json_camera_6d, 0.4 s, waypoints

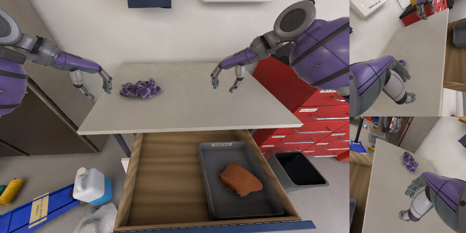R 187 -113 445, 0 70 71, -86 -36 35, 44, tips 15 17 124, 21 76 126, 4 76 125, -12 77 122. L -258 -82 400, 0 70 72, -71 51 -49, 38, tips 15 -20 124, 21 -74 125, 4 -73 126, -12 -74 122. Base. Head 0 46. Camera 499, 0 -70 -72
{"right": {"position": [0.187, -0.113, 0.445], "rotation": [-0.505, 0.617, -0.604, -0.863, -0.361, 0.352], "gripper": 0.044, "thumb": [0.015, 0.017, 0.124], "index": [0.021, 0.076, 0.126], "middle": [0.004, 0.076, 0.125], "ring": [-0.012, 0.077, 0.122]}, "left": {"position": [-0.258, -0.082, 0.400], "rotation": [0.705, 0.509, -0.494, -0.709, 0.507, -0.490], "gripper": 0.038, "thumb": [0.015, -0.020, 0.124], "index": [0.021, -0.074, 0.125], "middle": [0.004, -0.073, 0.126], "ring": [-0.012, -0.074, 0.122]}, "base": [0.000, 0.000, 0.000], "head": [0.000, 0.801]}

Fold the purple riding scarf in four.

{"right": {"position": [0.187, -0.113, 0.445], "rotation": [-0.504, 0.616, -0.605, -0.863, -0.361, 0.352], "gripper": 0.044, "thumb": [0.015, 0.017, 0.124], "index": [0.022, 0.076, 0.126], "middle": [0.004, 0.076, 0.125], "ring": [-0.012, 0.077, 0.122]}, "left": {"position": [-0.258, -0.082, 0.400], "rotation": [0.705, 0.509, -0.494, -0.709, 0.507, -0.490], "gripper": 0.038, "thumb": [0.015, -0.020, 0.124], "index": [0.021, -0.073, 0.125], "middle": [0.004, -0.073, 0.126], "ring": [-0.012, -0.074, 0.122]}, "base": [0.086, 0.037, -0.011], "head": [0.001, 0.801]}
